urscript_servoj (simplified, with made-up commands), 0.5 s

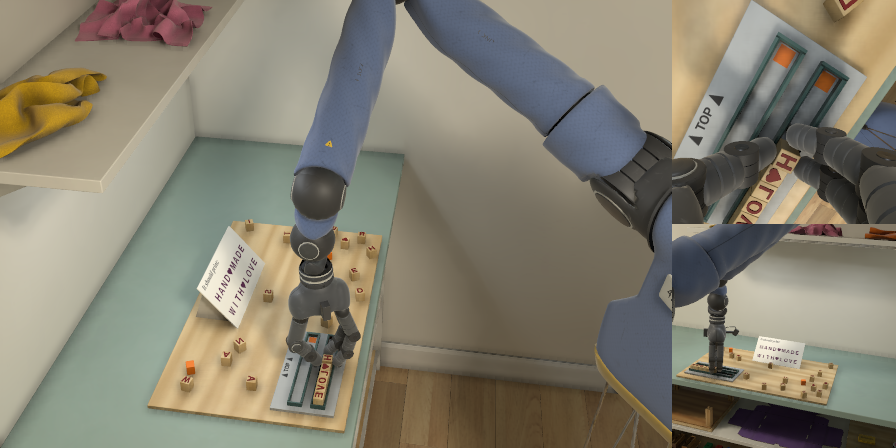R joints -38 127 13 126 -50 11 -27, 545 -450 848, -7 5 -100, -99 13 7, 11, tips 0 -18 176, 15 11 176, -15 19 179. Torso joints 621. Base. Camera 1017 576 1920, -36 -74 -57, -90 43 1
servoj([-0.6559, 2.2125, 0.2329, 2.2041, -0.8705, 0.1958, -0.4712])
rq_move(237)
set_thumb([0.000, -0.018, 0.176])
set_index([0.015, 0.011, 0.176])
set_middle([-0.015, 0.019, 0.179])
set_torso([0.621])
set_base([0.000, 0.000, 0.0000])

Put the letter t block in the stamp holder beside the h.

servoj([-0.6338, 2.2133, 0.2315, 2.2083, -0.8811, 0.2110, -0.4698])
rq_move(225)
set_thumb([0.000, -0.021, 0.176])
set_index([0.015, 0.019, 0.177])
set_middle([-0.015, 0.020, 0.178])
set_base([0.000, 0.000, -0.0002])
